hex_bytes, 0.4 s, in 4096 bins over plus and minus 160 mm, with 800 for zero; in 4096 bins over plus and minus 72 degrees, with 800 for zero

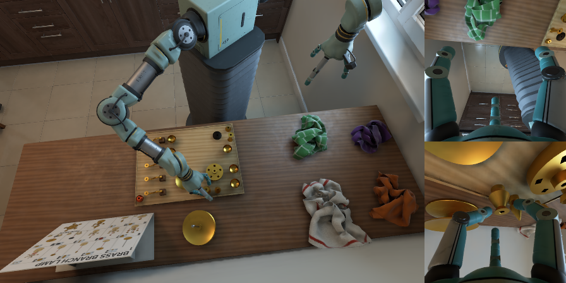R -54 942 156, 44 85 -31, 89 -37 26, 54, tips 0 -15 147, 39 23 147, -39 22 147. L 401 614 553, 0 100 0, -75 0 -66, 142, tips 0 82 147, 71 -41 147, -71 -41 147. Base. Camera 1010, -2 92 39, 100 2 0

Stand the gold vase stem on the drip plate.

82281E8048008008009E3800800800800800800800800800800800800800800800000800800800800800800800800800800800800
